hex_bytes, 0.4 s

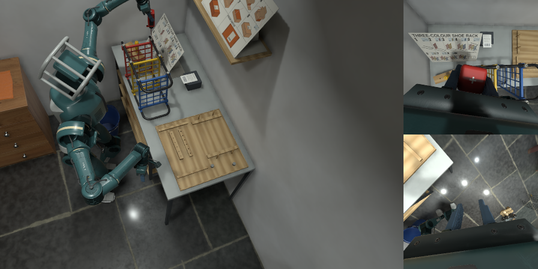R -95 1543 609, 4 96 -26, -10 -26 -96, 36. L -132 1324 1593, 41 91 8, 16 2 -99, 42. Base. Camera 1854, 12 86 50, 99 -14 0

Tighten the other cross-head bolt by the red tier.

800800800800800800AB97F580482A800800800B59800800800
